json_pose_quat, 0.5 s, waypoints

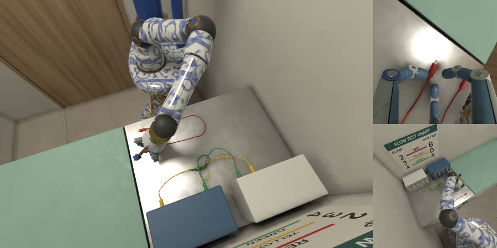R 530 34 15, -4 -39 -92, -93 -32 18, 30, tips 0 -23 132, 20 12 133, -20 12 133. Base. Camera 761 218 731, -43 -4 -90, 0 100 -4
{"arm": {"position": [0.530, 0.034, 0.015], "rotation": [0.176, 0.808, -0.554, 0.098], "gripper": 0.030, "thumb": [0.000, -0.023, 0.132], "index": [0.020, 0.012, 0.133], "middle": [-0.020, 0.012, 0.133]}, "base": [0.000, 0.000, 0.000]}

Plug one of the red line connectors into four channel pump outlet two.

{"arm": {"position": [0.530, 0.034, -0.003], "rotation": [0.175, 0.808, -0.554, 0.099]}}
